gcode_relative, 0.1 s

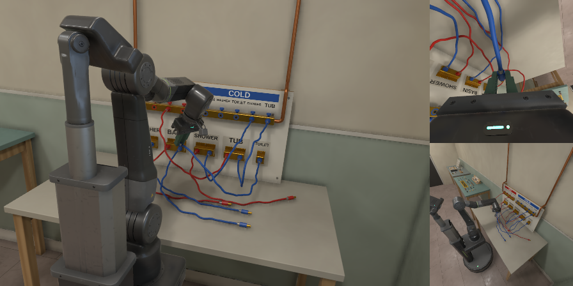R 444 2 1095, 28 41 -87, -83 56 0, 16. Base. Camera -701 -380 1531, 92 19 -34, 23 -97 6

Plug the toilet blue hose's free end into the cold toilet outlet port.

G91 G1 X18.7 Y-15.2 Z16.3 A-0.1 B-0.1 C-4.8 S0.1
